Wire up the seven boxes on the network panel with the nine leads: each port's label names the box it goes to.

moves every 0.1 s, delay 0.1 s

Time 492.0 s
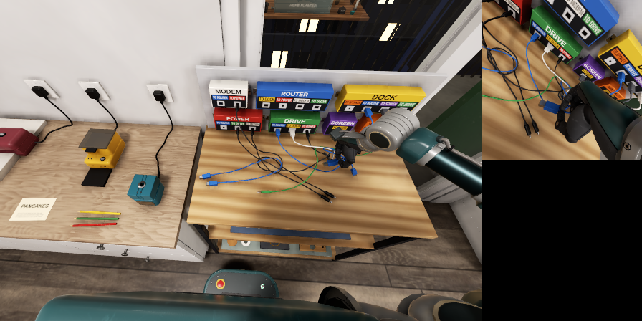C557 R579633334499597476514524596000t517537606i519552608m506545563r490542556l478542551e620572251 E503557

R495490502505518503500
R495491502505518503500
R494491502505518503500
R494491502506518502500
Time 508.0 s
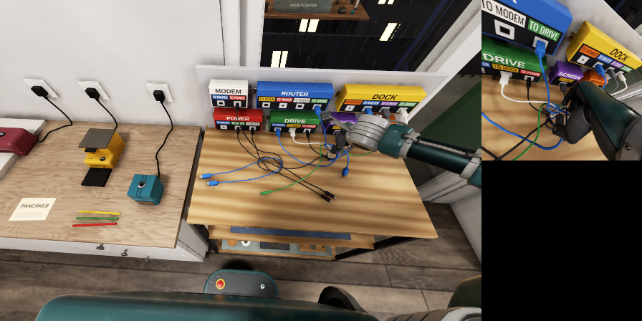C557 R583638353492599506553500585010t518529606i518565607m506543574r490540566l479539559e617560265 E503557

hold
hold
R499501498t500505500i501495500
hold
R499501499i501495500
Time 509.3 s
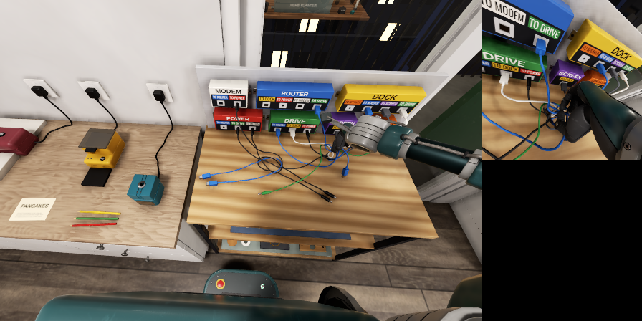C557 R583639353491599506553500585000t518537607i520551608m506543574r490540566l479539559e617560265 E503557

Rt500505500
Rt500501499i500498499
Rt501506496i502493495m500500498r500500499l500500499
Rt501510493i502490492m500500497r500500497l501500497
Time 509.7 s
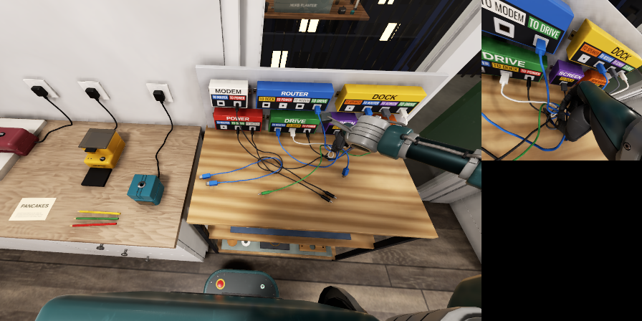C557 R583639353491599506553500585000t518538608i519551609m506543574r490540566l479539559e617560265 E503557

Rt501513492i501488491m500500497
Rm500500497r500500498
Rt500510494i500491493m500500499
Rt500503497i500500497m500500501r500500501l500500501
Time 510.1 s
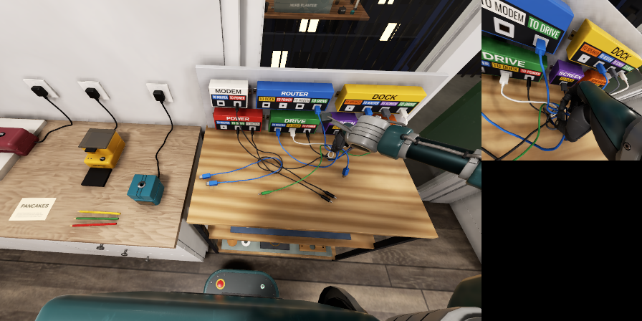C557 R583639353491599506553500585000t518538607i520551609m506543570r490540563l479539557e617560265 E503557

Rt499496499i498509499m500500504r500500502l500500503
Rt499493500i498511500
Ri498509501r500500502
hold
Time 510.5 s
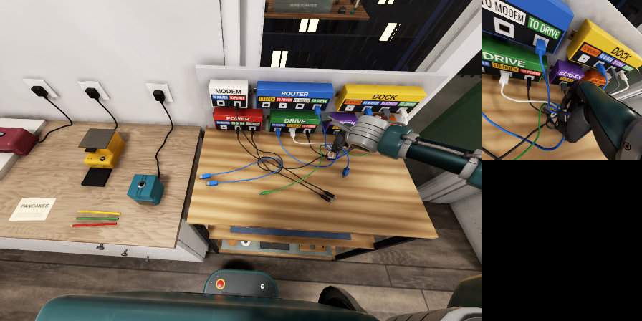C557 R583639353491599506553500585000t517535606i519558607m506543574r490540565l479539559e617560265 E503557

Rt500499500
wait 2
R499500499i500499500
R499502499
R499505499
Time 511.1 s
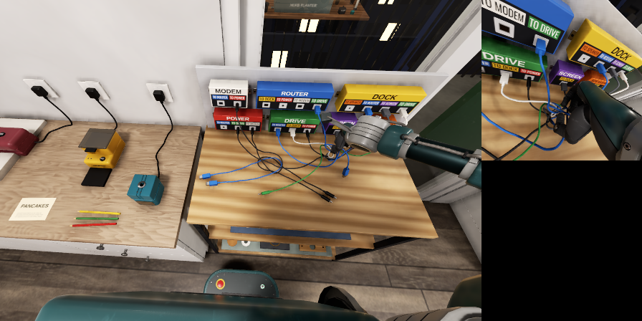C557 R583639353491599506553500585006t517532606i518562608m506543574r490540566l479539560e617560265 E503557

R499504499
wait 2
Rt500501500i500499500
Rt500505500i500495500
Ri501495500
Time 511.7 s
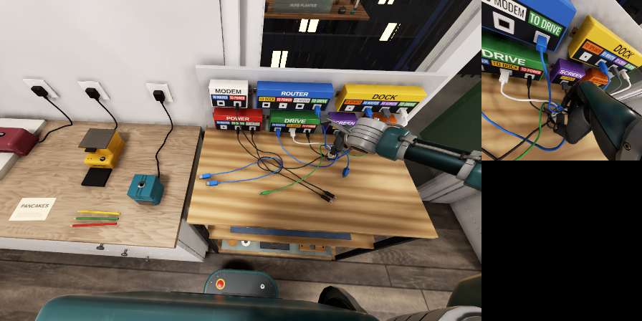C557 R583641353491599506553500585005t517532606i518561608m506543574r490540566l479539560e617561265 E503557

Ri501494500
Ri501494500
Rt500501500i500495500
Rt500502500i500495499
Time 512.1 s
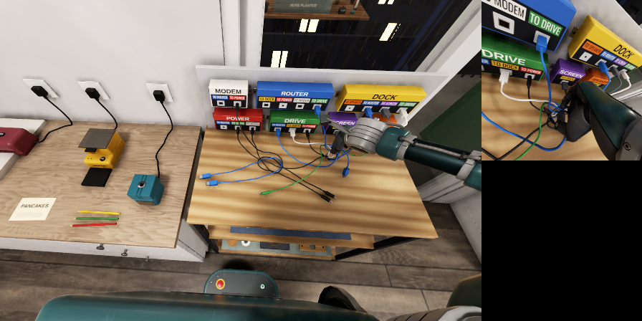C557 R583641353491599506553500585000t517537607i519555608m506543574r490540566l479539560e617561265 E503557

Rt500503500i501494498
Rt500505500
Ri500498498
Rt500504497i501495496
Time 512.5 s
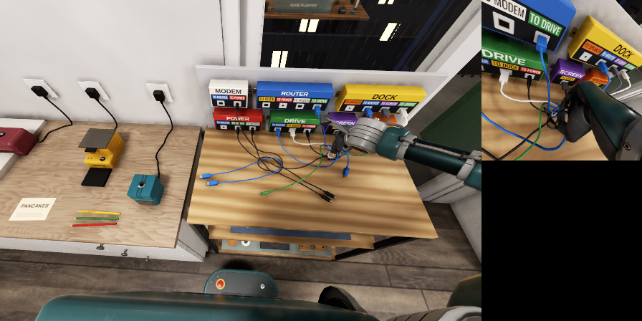C557 R583641353491599506553500585000t517538608i519552609m506543574r490540566l479539560e617561265 E503557

Rt501508495i502491494m500500497r500500497l500500498
Rt502511492i503487491
Rm500500497r500500497l501500497
Rt501511494m500500497r500500497l501501497
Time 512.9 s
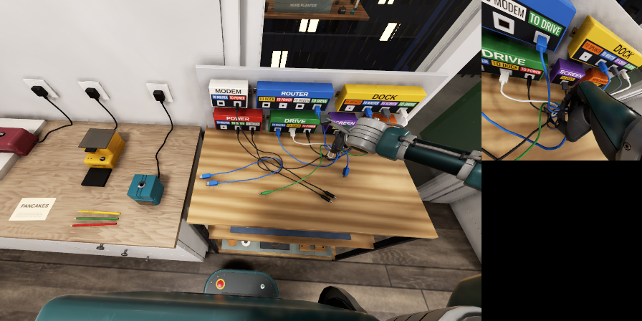C557 R583641353491599506553500585000t518539606i519550607m506543571r490540563l479539558e617561265 E503557

Ri502490494m500500497
Rm500500497r500500497l500500498
Rt501510494m500500498l500500498
Rt500507496i501493495l500500499
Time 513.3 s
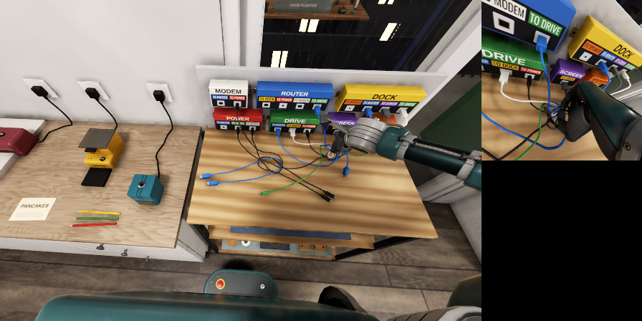C557 R583641353491599506553500585000t518539606i520550607m507543568r491540560l479539555e617561265 E503557

Rt500498499i500504499m500500502r500500502l500500502
Rt499490501i498514500m500500506r499501505l500500503
Rt498487501i496516500m500500506
Rt499489501i497513500m500500504r500501503l500500502
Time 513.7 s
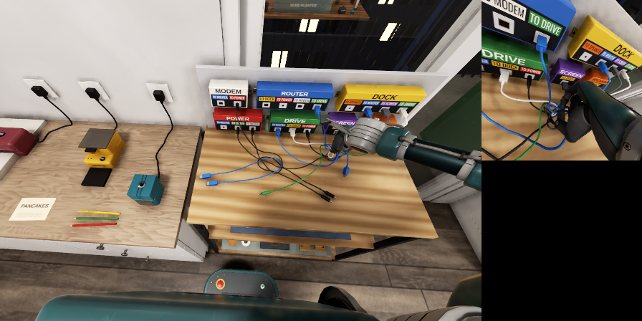C557 R583641353491599506553500585003t518534606i519560607m507543571r490540563l479539556e617561265 E503557

Rt499495500i498505500r500500502l500500502
Rt500499500r500500502
Rl500500502
Ri500499500
hold
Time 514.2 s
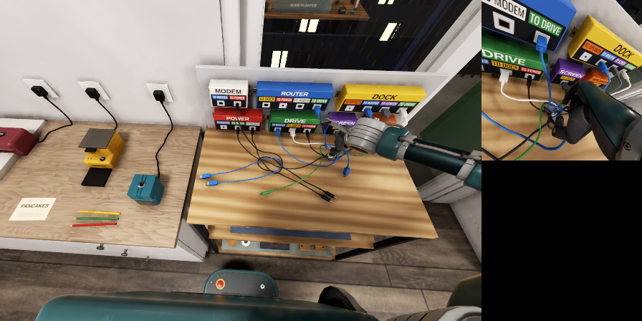C557 R583641353491599506553500585014t517526606i517567607m507543574r490541566l478539560e617561265 E503557

hold
R499501500497500495500
R499503501494500490500
R498503502493500488500
R498503502493500488500
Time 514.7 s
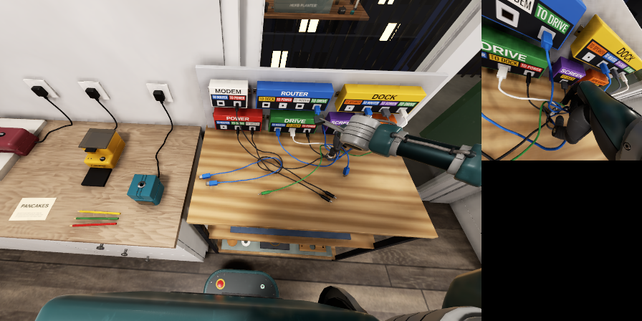C557 R583642353500600500553500585014t517526606i517567607m507543574r490541566l478539560e615561269 E503557

R499504502493500488500
R499504501493500488500
R499502500496500492500
hold
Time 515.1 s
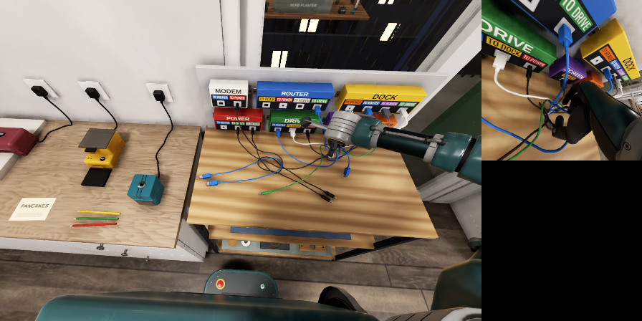C557 R584644354517598489553500585014t517526606i517567607m507543574r490541566l478539560e611562278 E503557

R499499499500500500500
hold
R499499499
Rt500503500i500498500
Rt500505500i500496500
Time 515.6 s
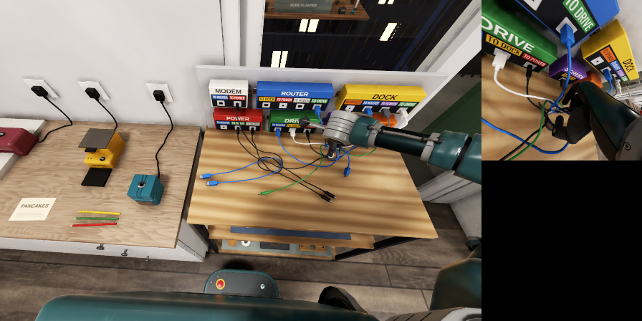C557 R584643354518598489553500585014t517526606i517567607m507543574r490541566l478539560e610562279 E503557

Ri500495500
Rt500503500i500495500
Ri500495500
Rt500502500i500495500
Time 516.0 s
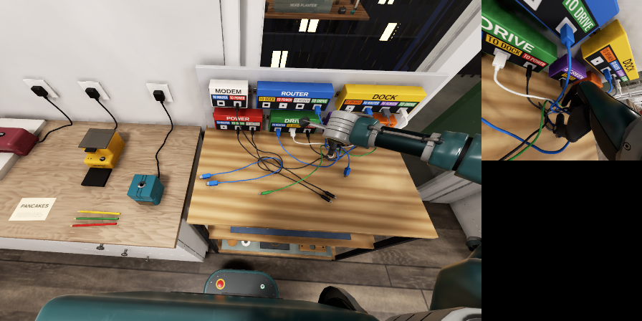C557 R584643354518598489553500585006t517532607i518561608m507543574r490541566l478539560e610562279 E503557

Rt500502500i500495500
Rt500503500i500495500
Rt500503500i500495500
Rt500503500i500495500
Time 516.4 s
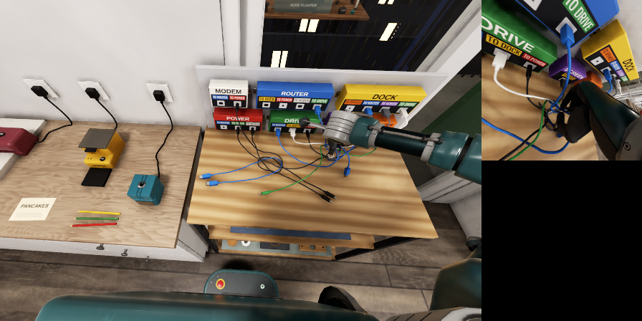C557 R584643354518598489553500585000t517534607i519555608m507543574r490541566l478539560e610562279 E503557

Rt500503500i501495500
Rt500503500i501495499
Rt500503500i501496499
Rt500505500
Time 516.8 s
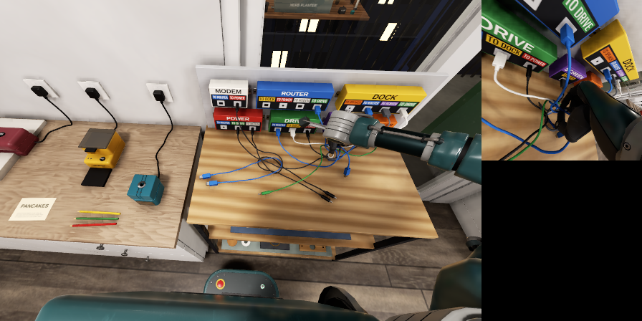C557 R584643354518598489553500585000t517538607i520550608m507543574r490541566l478539560e610562279 E503557

Rt500505499
Rt500506499i500498498
Rt500506499
Rt501506499i500497498
Rt501507498
Rt501504497
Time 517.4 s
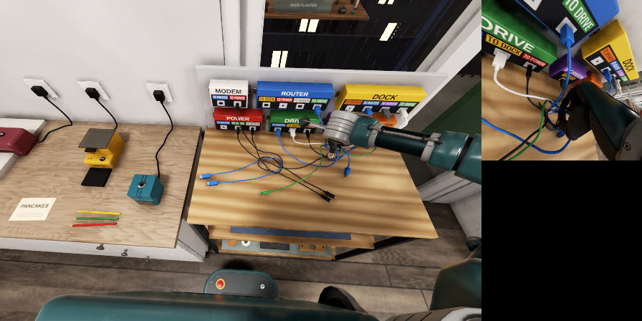C557 R584643354518598489553500585000t517541608i519552609m507543574r490541566l478539560e610562279 E503557

Rt502508495i502493495m500500498r500500498l501500498
Rt502511492i502489492m500500497r500500497
Rt503513492i502488492m500500497r500500497l501500497
Rm500500497r500500497
Rm500500497r500500497l501500498
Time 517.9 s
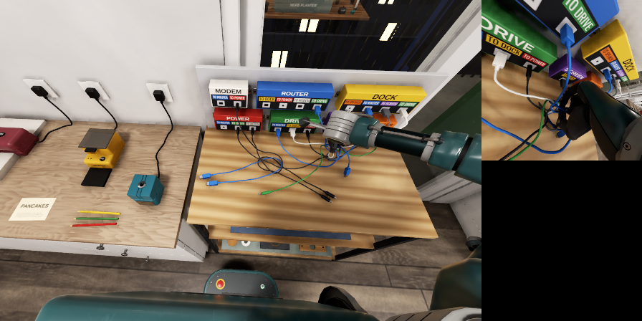C557 R584643354518598489553500585000t516542607i520551608m507543571r490541563l479539557e610562279 E503557

Rt504512492m500500497r500500497l500500498
Rm500500497r500500497l500500498
Rm500500497l500500498
Rm500500497r500501497l500501498
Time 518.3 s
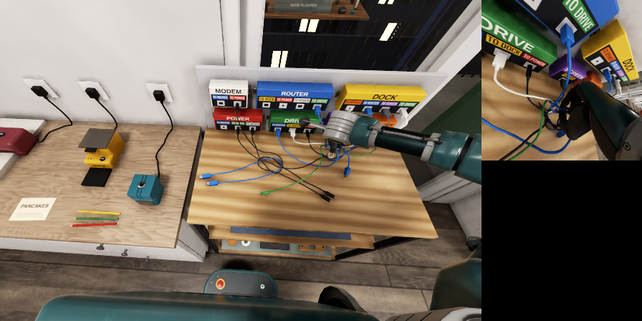C557 R584643354518598489553500585000t516542607i519551608m507543567r490540560l479540554e610562279 E503557

Rm500500497l500501498
Rm500501498l500501498
Rm500501498r500501499
Rm500501499l500501499
Rr499501499
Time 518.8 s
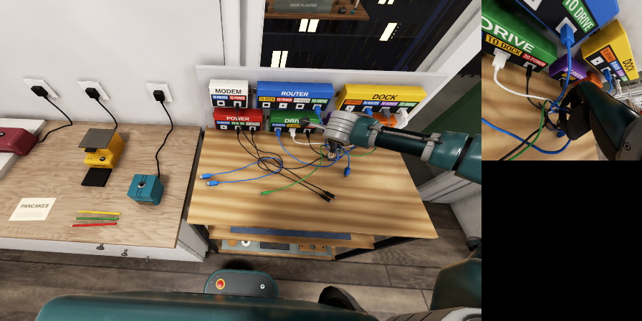C557 R584643354518598489553500585000t516542607i519551608m507545563r490542556l478542551e610562279 E503557

Rr499501499
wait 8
R498491498502500503500e504494495
R498482496504501506500
R499477495505501509500
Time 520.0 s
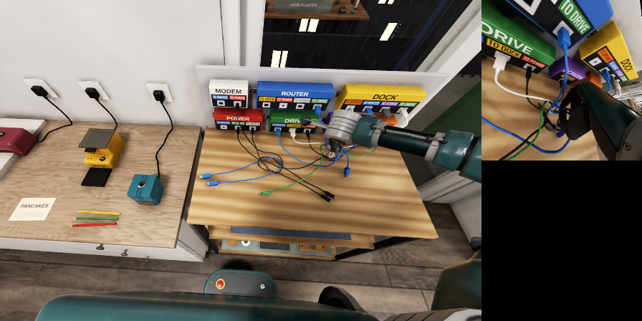C557 R583640353513599492554500584000t516542607i519551608m507545563r490543556l478542551e612560276 E503557

R498476494506501511500
R498475495508502512500
R498476495507502512500
R498479496506501510500
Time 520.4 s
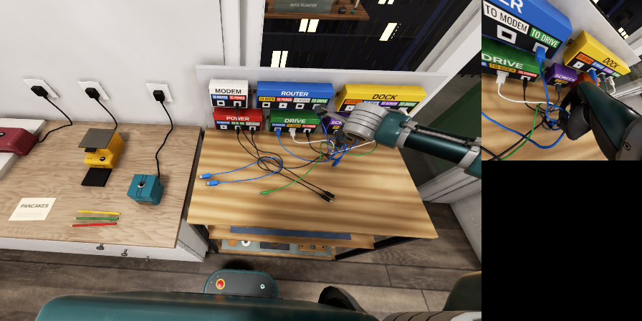C557 R582631352498600501556500583000t516542607i519551608m507545563r490543556l478542551e616558268 E503557

R498483496505501507500
R498488497503501505500
R498492498
R499495499
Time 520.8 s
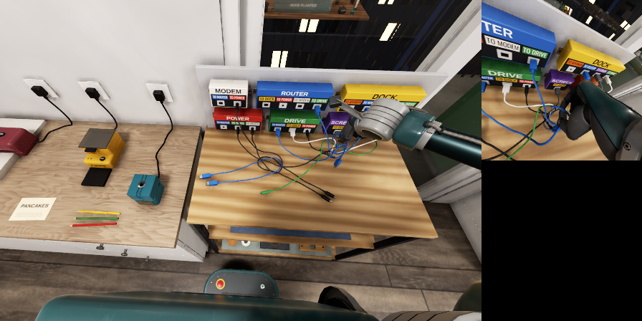C557 R581624351488599507557500582000t516542607i519551608m507545563r490543556l478542551e619556261 E503557

hold
hold
hold
hold
